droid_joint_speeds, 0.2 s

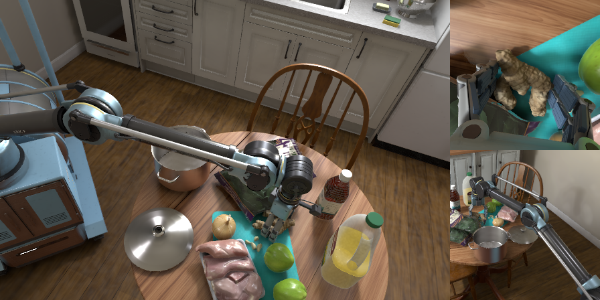R joints -51 67 95 -1 89 24, 892 776 22, 1 0 -100, 45 -89 0, 89. Camera 1212 342 888, -57 36 -74, 45 89 9

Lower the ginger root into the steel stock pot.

[0.00, -0.05, -0.21, 0.00, 0.00, 0.00, 0.34]
